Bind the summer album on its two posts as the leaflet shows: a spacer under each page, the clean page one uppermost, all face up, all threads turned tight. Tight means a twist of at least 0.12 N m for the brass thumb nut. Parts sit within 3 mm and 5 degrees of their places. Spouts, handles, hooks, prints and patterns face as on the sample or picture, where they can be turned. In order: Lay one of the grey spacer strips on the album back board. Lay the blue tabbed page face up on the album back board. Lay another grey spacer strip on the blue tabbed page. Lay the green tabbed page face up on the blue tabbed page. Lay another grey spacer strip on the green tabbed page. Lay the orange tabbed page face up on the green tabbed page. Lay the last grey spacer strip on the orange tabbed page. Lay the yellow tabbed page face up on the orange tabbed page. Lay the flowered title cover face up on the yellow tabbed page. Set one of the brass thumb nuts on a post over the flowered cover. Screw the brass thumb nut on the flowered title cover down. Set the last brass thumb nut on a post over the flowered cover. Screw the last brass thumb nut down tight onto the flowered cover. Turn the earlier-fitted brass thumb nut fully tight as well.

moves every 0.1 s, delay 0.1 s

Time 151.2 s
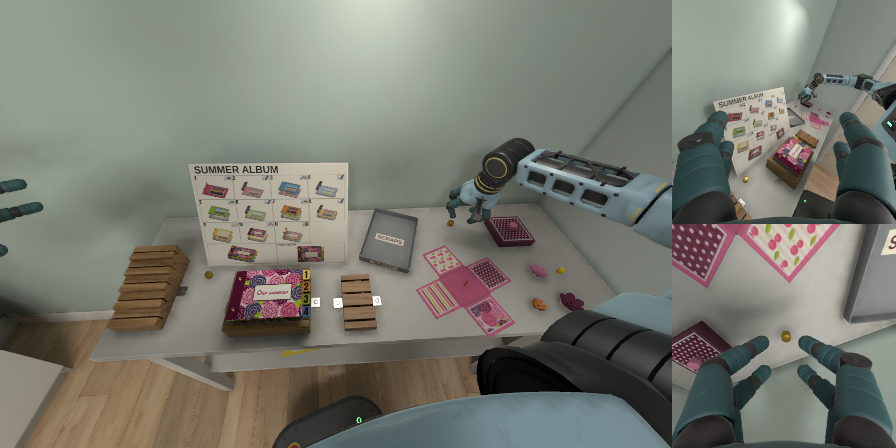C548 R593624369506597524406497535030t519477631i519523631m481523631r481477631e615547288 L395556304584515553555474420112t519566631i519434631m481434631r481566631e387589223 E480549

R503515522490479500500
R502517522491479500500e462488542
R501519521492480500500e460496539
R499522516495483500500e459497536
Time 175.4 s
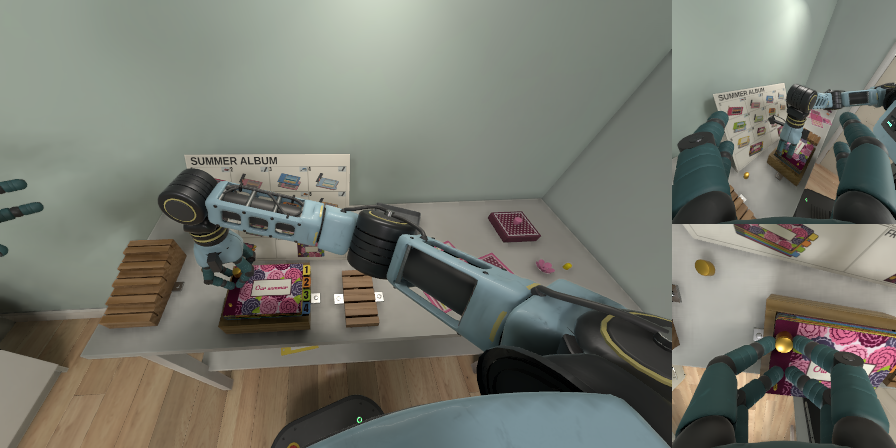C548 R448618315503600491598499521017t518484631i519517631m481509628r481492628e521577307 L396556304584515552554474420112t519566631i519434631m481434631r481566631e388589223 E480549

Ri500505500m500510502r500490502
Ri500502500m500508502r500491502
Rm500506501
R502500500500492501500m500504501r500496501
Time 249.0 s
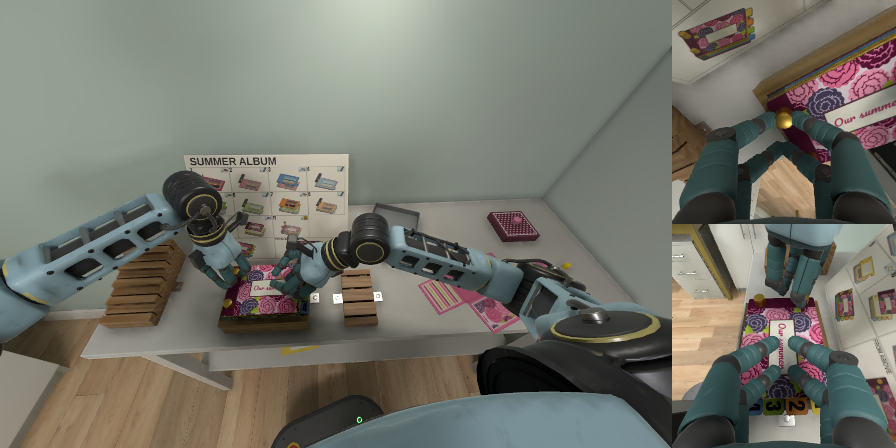C548 R474615312423563499499500600008t518488631i519512631m481512631r481489631e589596294 L443619316495599491588501452011t520513629i519486630m481494630r481503630e397565262 E480549

Li501542468
L499500500i502542468
Rr500498501 L499500500501502499500i502542468
L498500501500511499500i502542468
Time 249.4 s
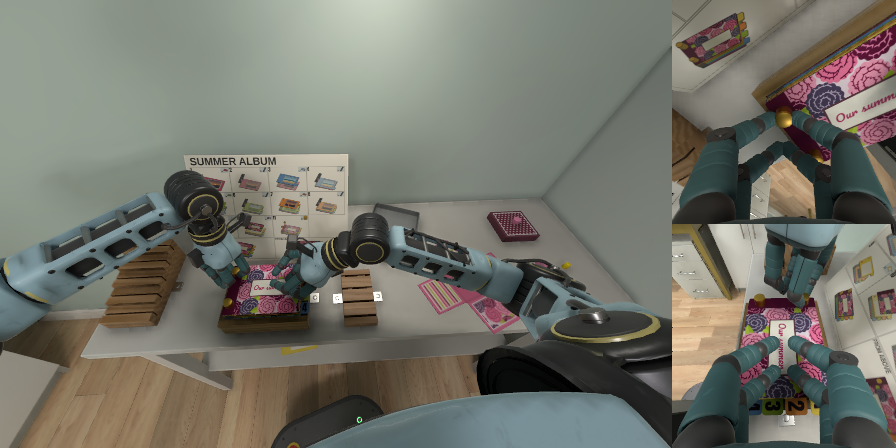C548 R474615312423563500499500600008t518488631i519512631m481511631r481489631e589596294 L443619316494599492585501448011t520513629i519486631m481494630r481503630e397565263 E480549

L497500502500520499500i502542468
L497500502500520499500t498473485i502542468
Li502542467
R498506499m500504501 Li502542467
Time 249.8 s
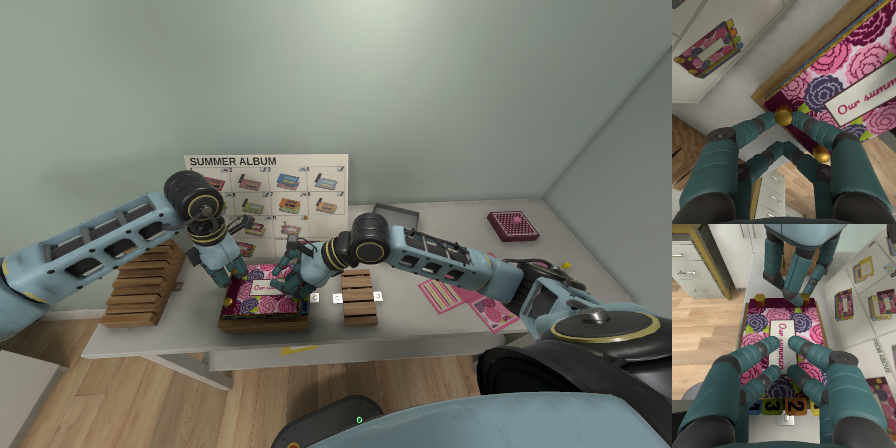C548 R474615312423564500499499600008t518488631i519512631m481511631r481489631e589596294 L442619316492599493575501433010t518512629i519487630m481494630r481503630e397564263 E480549

Rr500497501 Li502541467
Li502541467
Lt500480490i502534478m500531477r500469476
Lt500493497i501513495m500512494r500488494
Lt500501500i500499500m500499500r500501500
Lt500503500i500497500m500497500r500503500
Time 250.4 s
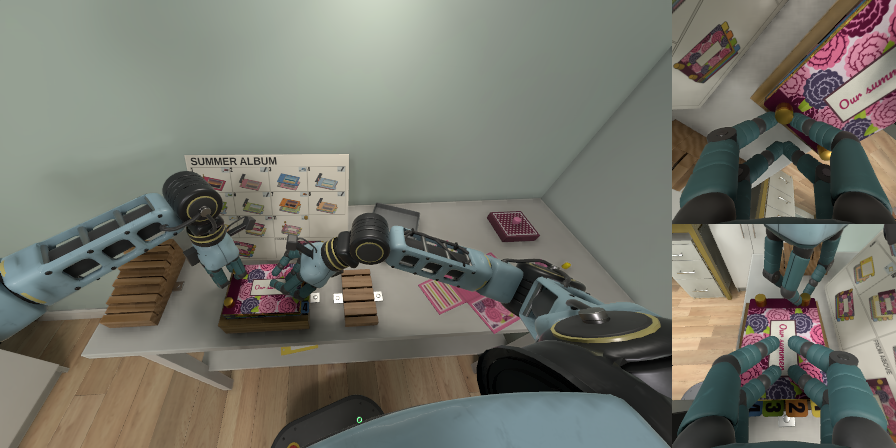C548 R474615312423564500499499600008t518488631i519512631m481512631r481489631e589596294 L442619317493599493573501432011t518513629i519486631m481493630r481505631e397564263 E480549

Rm500503502r500496502 Lt500505500i500495500m500495500r500505500
Lt500508501i500493500m500489500r500513500
Rr500496502 Lt501509501i500494500r500513500
Lt501509501i500498500m500492500
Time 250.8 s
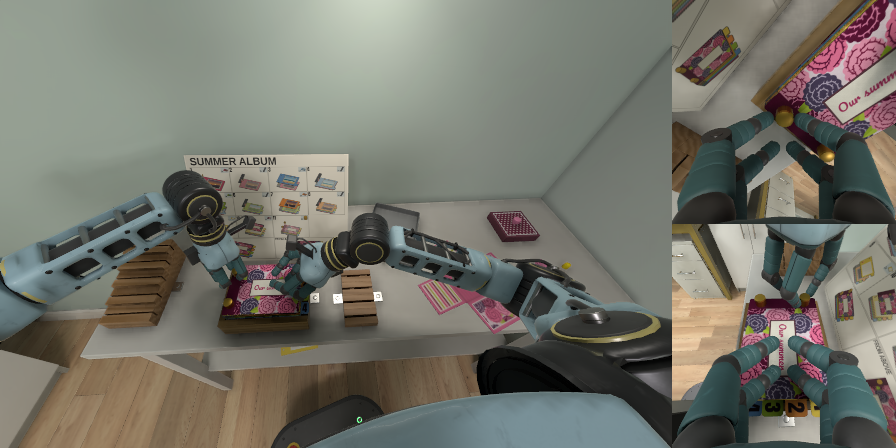C548 R474615312423563500499499600008t518488631i519512631m481511631r481489631e589596294 L442618317493600493573500432025t518521630i519479631m481484630r481515631e397564262 E480549

Rm500504502 Lt501508501r500505500
Lt500506501
Rr500496502 L500501499500498500500
L501501499500490500500t500502501
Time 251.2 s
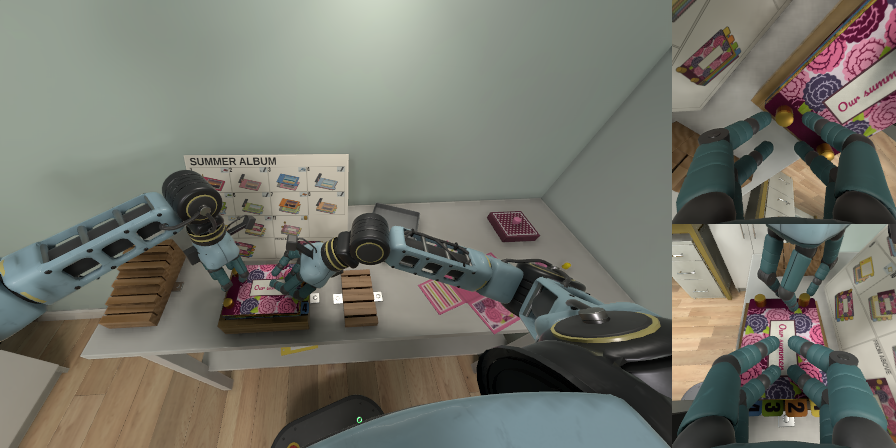C548 R474615312423563500499499600008t518488631i519512631m481511631r481489631e589596294 L442618317493600493573500432031t519527631i519479631m481480630r481520631e397564262 E480549

L502501498500481500500
L504502498500474500500t500501501
Rm500504502 L504502498500473500500t500500501
Rr500495502 L503502499500480500500t500499501
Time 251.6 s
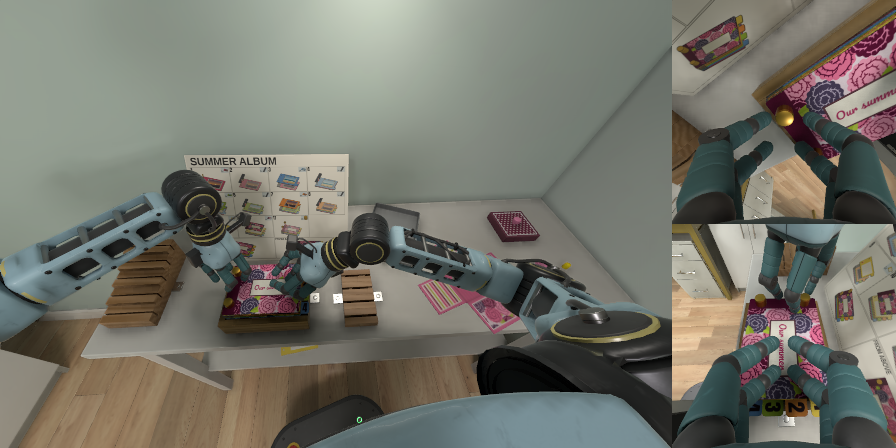C548 R474615312423564500499499600008t518488631i519512631m481511631r481489631e589596294 L443618316495600492586500449032t518527631i519479631m481480630r481520631e397565263 E480549

Lt500499501
Lt500498501m500499501
hold
Lt501498500
Rm500505501 Lt501492499i500504500m500505500r500496500
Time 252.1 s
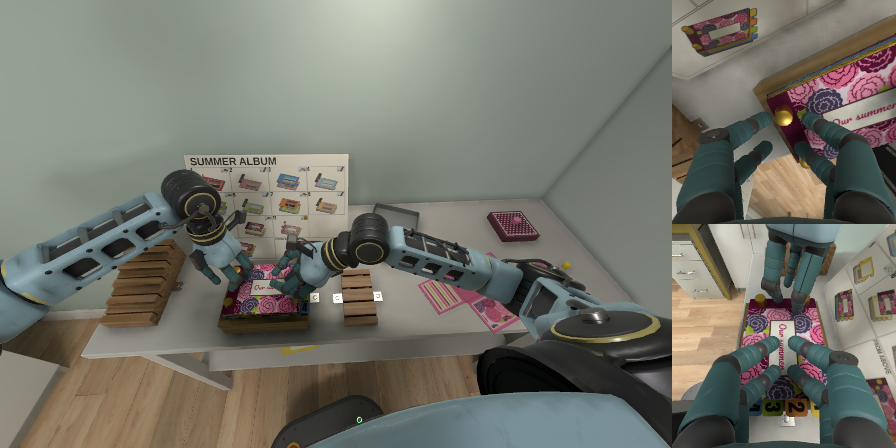C548 R474615312423563500499499600008t518488631i519512631m481511631r481489631e589596294 L444618316497600491592500461031t518526632i519479631m481479631r481520631e397566263 E480549

L500503501
L500504502t500493499i500504500m500506500r500496500
Rr500494502 Lt500494499i500504500m500505500r500496500
Lt500494500i500499500m500505500r500496500
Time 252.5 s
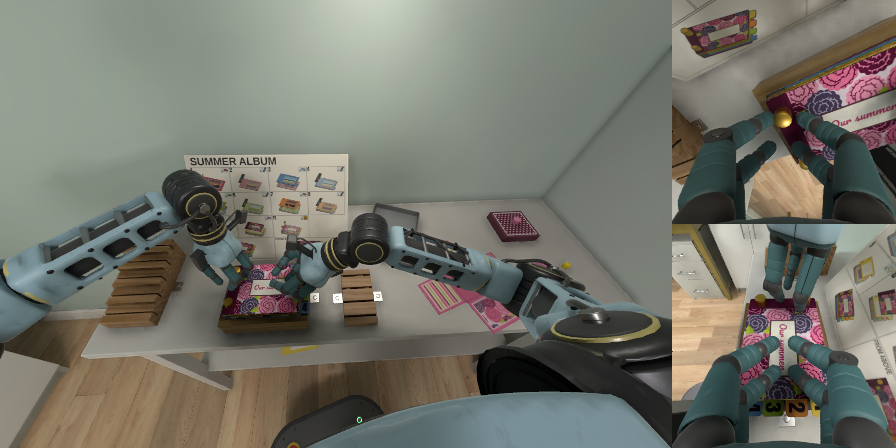C548 R474615312423563500499499600008t518488631i519512631m481512631r481489631e589596294 L444618317497600492592500461021t518520631i519483631m481485631r481516631e397566263 E480549

Li500499500m500505500r500496500
Rm500504502r500493502 Lt500495500m500505500r500496500
Lt500494500m500505500r500496501
Lt500494500i500501500m500505500r500496501
